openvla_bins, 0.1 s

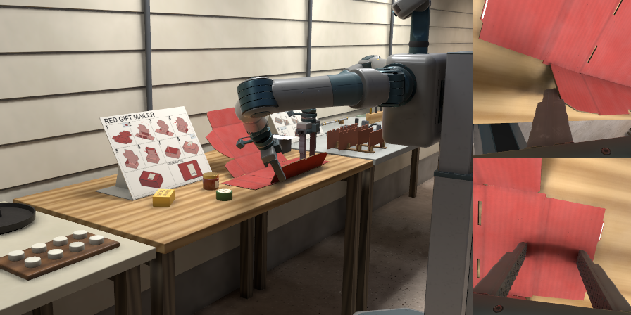R 308 6 2489, -1 98 21, 58 -17 80, 77. L 164 72 2082, 38 71 59, -3 -63 78, 0. Base. Camera 534, 0 -98 -21

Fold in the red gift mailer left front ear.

128 128 128 128 128 128 153 121 120 140 128 128 128 0 128 128 128
